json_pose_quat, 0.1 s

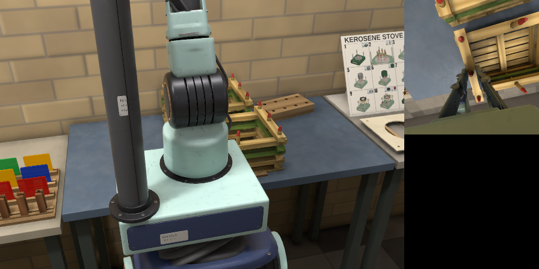R 372 -50 140, 0 0 -100, 0 -100 0, 23. Base. Camera -652 138 726, 84 -19 -51, -22 -98 -1
{"arm": {"position": [0.372, -0.050, 0.140], "rotation": [0.001, -1.000, -0.001, -0.001], "gripper": 0.023}, "base": [0.000, 0.000, 0.000]}

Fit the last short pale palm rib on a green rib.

{"arm": {"position": [0.371, -0.050, 0.134], "rotation": [0.001, -1.000, -0.001, -0.002], "gripper": 0.000}}
